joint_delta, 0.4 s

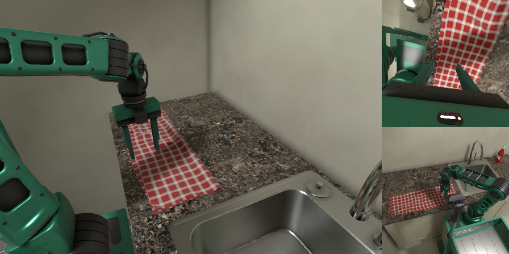R joints 3 -20 36 129 -26 64 -40, 461 183 1012, 0 1 -100, 100 10 0, 72. Camera 396 -430 1444, 30 81 -51, 92 -38 -5

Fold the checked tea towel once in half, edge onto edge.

R558437375534479550295508
